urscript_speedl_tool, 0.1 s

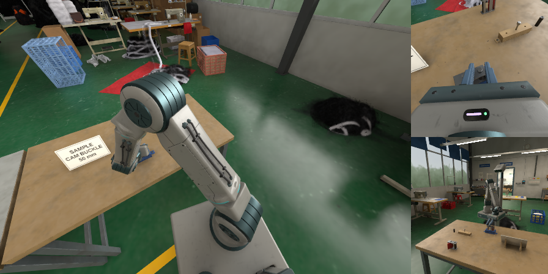R -342 576 441, -19 58 79, 97 -1 24, 24. Base. Camera 665, 0 75 66, 100 0 0

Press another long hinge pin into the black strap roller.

speedl(in_tool([0.000, 0.000, 0.000, 0.00, 0.00, 0.00]), a=5)
rq_move(200)
set_base([0.000, 0.000, 0.00])
